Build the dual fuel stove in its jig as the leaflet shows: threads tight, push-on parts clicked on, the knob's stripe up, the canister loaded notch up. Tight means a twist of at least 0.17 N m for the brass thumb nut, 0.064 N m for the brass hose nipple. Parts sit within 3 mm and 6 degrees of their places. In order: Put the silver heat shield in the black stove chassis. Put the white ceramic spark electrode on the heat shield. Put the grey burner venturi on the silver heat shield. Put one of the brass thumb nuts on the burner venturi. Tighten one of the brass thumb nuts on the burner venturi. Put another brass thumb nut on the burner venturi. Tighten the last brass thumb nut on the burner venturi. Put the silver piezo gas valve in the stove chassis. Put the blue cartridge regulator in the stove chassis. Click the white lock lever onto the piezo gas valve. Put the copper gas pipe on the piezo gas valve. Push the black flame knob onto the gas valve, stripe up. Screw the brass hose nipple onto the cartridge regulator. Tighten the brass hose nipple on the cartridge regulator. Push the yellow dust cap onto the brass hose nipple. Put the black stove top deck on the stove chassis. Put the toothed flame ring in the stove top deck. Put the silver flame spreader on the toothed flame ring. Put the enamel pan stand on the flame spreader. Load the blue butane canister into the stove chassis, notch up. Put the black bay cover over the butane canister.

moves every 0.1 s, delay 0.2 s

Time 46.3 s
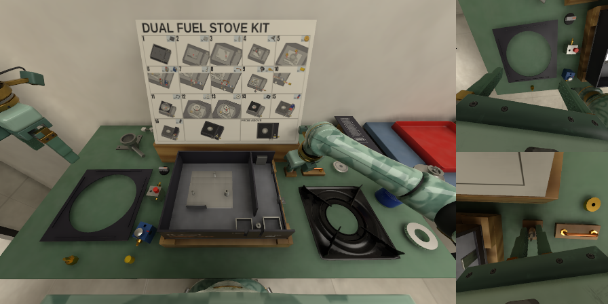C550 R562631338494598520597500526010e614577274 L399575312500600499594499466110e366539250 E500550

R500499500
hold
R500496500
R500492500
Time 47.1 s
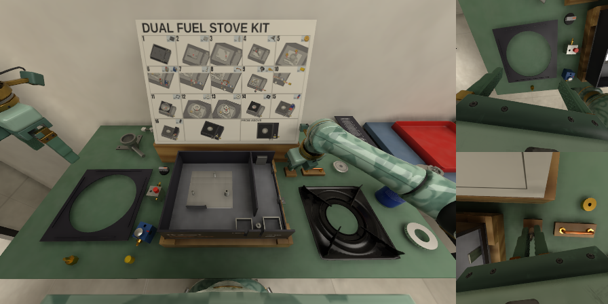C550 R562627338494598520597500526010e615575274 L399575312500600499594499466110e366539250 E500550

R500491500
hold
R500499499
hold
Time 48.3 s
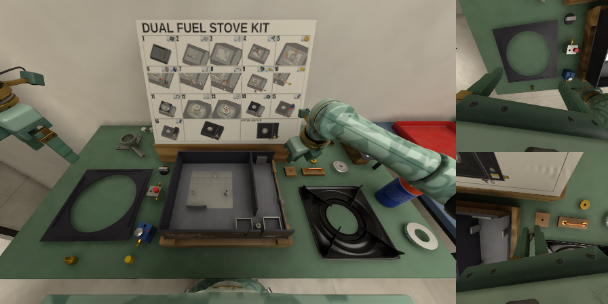C550 R554609334493598520594500534010e615569279 L399575312500600499594499466110e366539250 E500550

R460465481499490500500e480482525
R454476479499490500500e474488525
R450487477500490500500e469493525
R447499476500490500500e464500523
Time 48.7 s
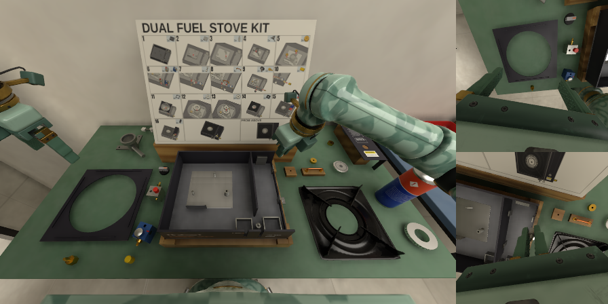C550 R536592326490598518587500549010e607559291 L399575312500600499594499466110e366539250 E500550

R448510476500490500500e462508519
R452520477500490501500e463517512
R456529478500490501500e464526505
R461533481499491501500e467530499
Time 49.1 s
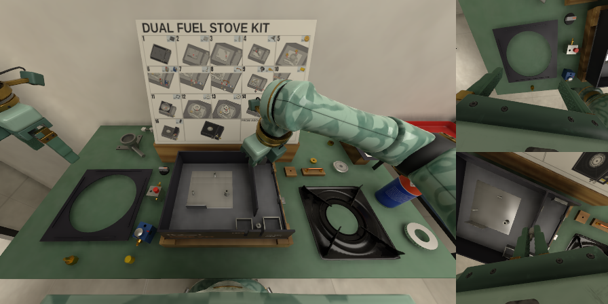C550 R518594317489598517580499560010e595559298 L399575312500600499594499466110e366539250 E500550

R466533484500492501500e471530496
R475526488500494501500e479525495
R484518492500496500500e486517495
R492508496
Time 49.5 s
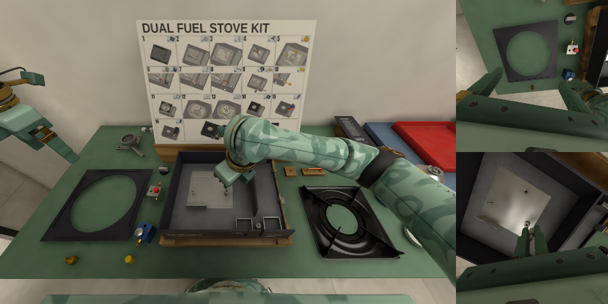C550 R502607310486598514572500569010e581570299 L399575312500600499594499466110e366538250 E500550

hold
R500500500
hold
hold
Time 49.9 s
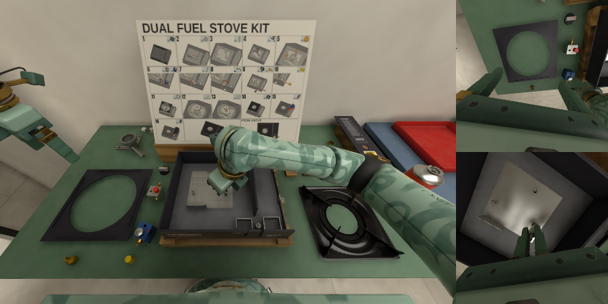C550 R499611308486598514571500571010e577574298 L399575312501600499594499466110e366539250 E500550

hold
hold
R501500500
hold
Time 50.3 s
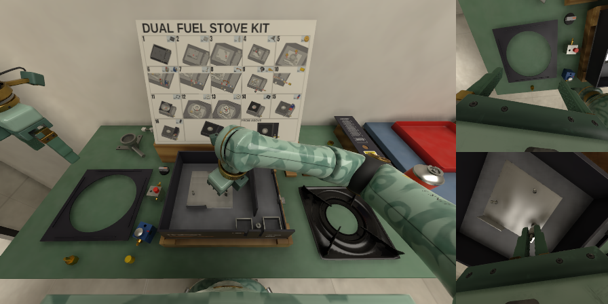C550 R499611308486598514571500571010e577574297 L399575312501600499594499466110e366539250 E500550

hold
hold
R502501499500499501500
R503502499
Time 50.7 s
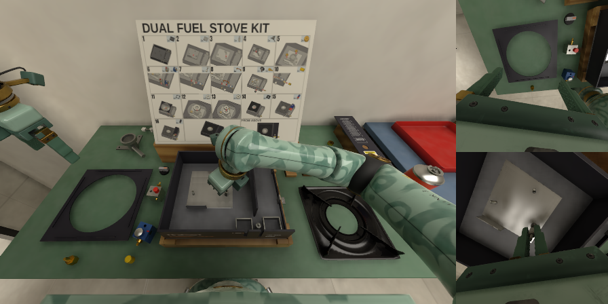C550 R499611308486598514571500571010e577574297 L399575312501600499594499466110e366539250 E500550

R503503500
R501504500
R500506500
R500508499
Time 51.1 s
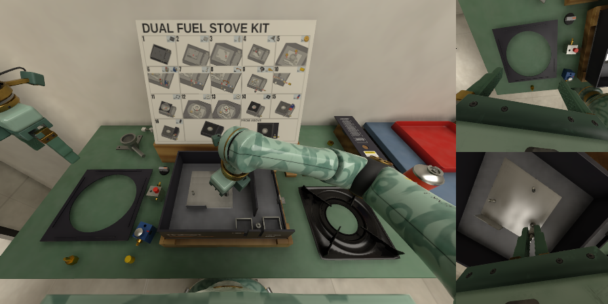C550 R500612308485598514570501571010e579576296 L399575312501600499594499466110e366539250 E500550

R501509499
R501508499
R500507499
R500506499
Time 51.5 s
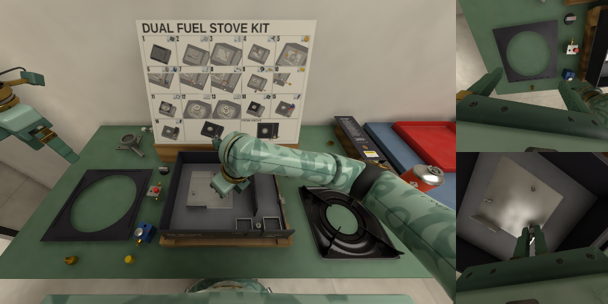C550 R500615308485598514570501571010e579578295 L399575312501600499594499466110e366539250 E500550

R500507499
hold
hold
R501503499
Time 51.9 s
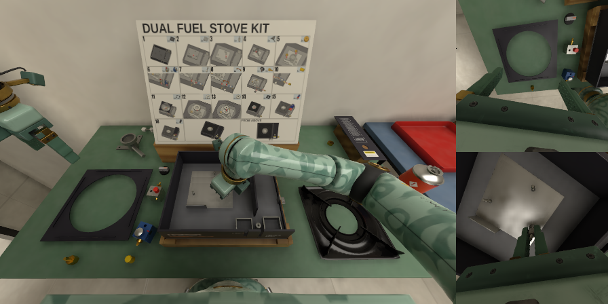C550 R500616309485598514570501571010e579579295 L399575312501600499594499466110e366539250 E500550

R501500499
R500498499
R500497499
hold
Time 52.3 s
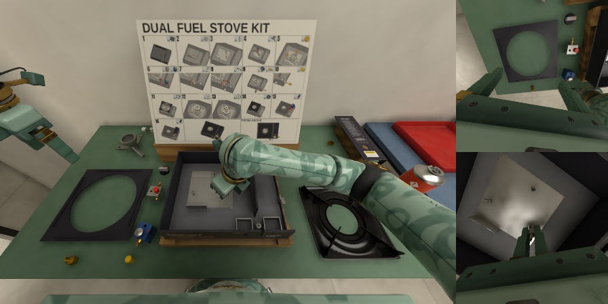C550 R500616308485598514570501571010e579578294 L399575312501600499594499466110e366539250 E500550

hold
R500497499500500500514
hold
hold
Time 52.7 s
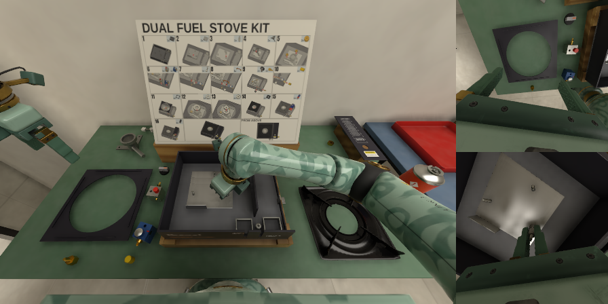C550 R500616308485598514570501571010e579578295 L399575312501600499594499466110e366539250 E500550

R501499500
R501499500
R500495500
R500489499
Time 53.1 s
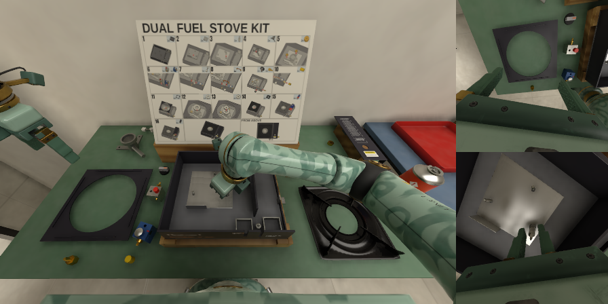C550 R500615308485598514570501571024e579578295 L399575312501600499594499466110e366539250 E500550

R500481499
R500476500
R500478500e498486508
R500484499
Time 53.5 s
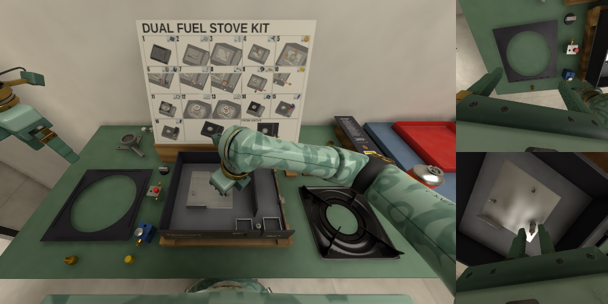C550 R500609308485598514570501571024e579574297 L399575312500600499594499466110e366539250 E500550

R500492499
hold
hold
R508494499500501500500 L500504506501497500474
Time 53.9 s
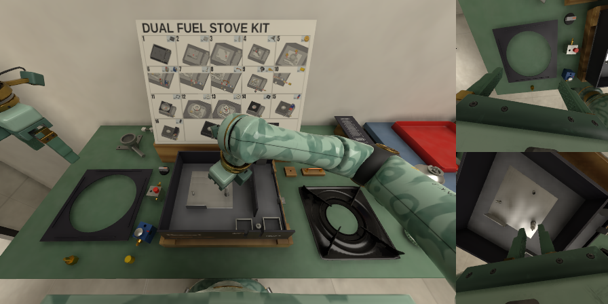C550 R500604308485598514570501571024e578569300 L399575312500600499594499466110e366539250 E500550

R517485498499503500500 L500510515502493500500
R529474497499504499500 L500518526503488500500
R539465496498505498500 L500524536504484501500
R547459494497507498500e541460496 L500529544505480501500
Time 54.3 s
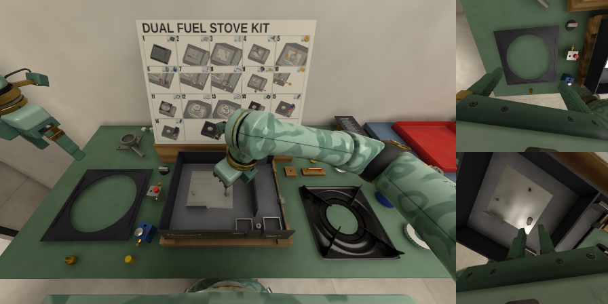C550 R505600308485598514572501569024e581567300 L399578316501600500596500473110e367540252 E500550

R550458493496507498500e543460490 L500531548506478501500
R553462493496507498500e546462482 L499533550507478501500
R556467493497507498500e548467474 L499533550507478501500
R561477492497507497500e550478465 L499533550507477501500
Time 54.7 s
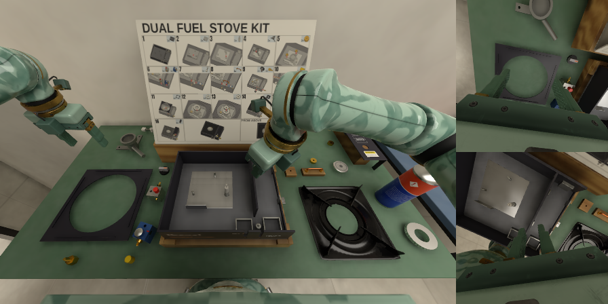C550 R524583306489599511578502563024e598551299 L399591335499600506600501502084e371545263 E500550

R565487492496507497500e549488457 L499533549507477501500
R567494492496508497500 L499530546507479502500
R567498491496508497500 L499527541506482502500
R568500491496507497500 L499520531505486501500
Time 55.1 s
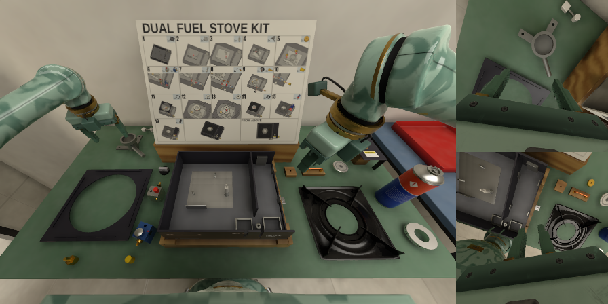C550 R553575303493599508585502553024e623541279 L398606357493599513593501537084e384555280 E500550

R569500491497507498500 L499514521504490501500
R569500491497507497500 L499506511503495501500
R568500491497507497500
R565500492497507497500
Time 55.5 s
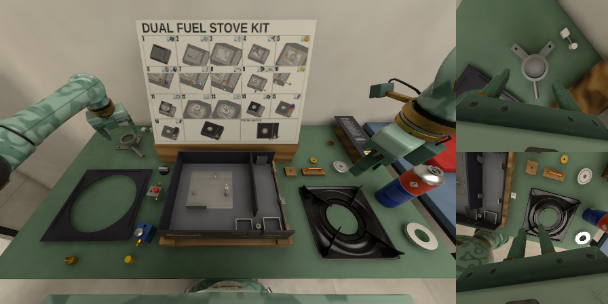C550 R577575300495600505589502545024e635539259 L398613367490598516587501550084e391557286 E500550

R559499492497506498500
R546499494497505498500
R531500496498503498500
R516500498 L500500500
